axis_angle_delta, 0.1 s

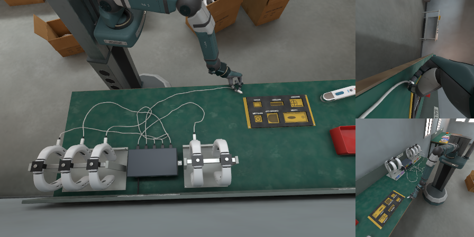R 712 -110 9, 42 -58 -69, 81 59 0, 1, tips 15 35 123, 16 58 124, 7 44 63. Base. Camera 472 -680 989, -8 32 -94, 99 16 -3

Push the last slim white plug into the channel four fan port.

position: 0.0 0.0 0.0; rotation: 0.58 -0.12 0.80 0.3; gripper: 0.0; thumb: 0.0 0.4 -0.1; index: 0.1 -0.4 -0.1; middle: 0.0 0.0 0.0
base: 0.0 0.0 0.0
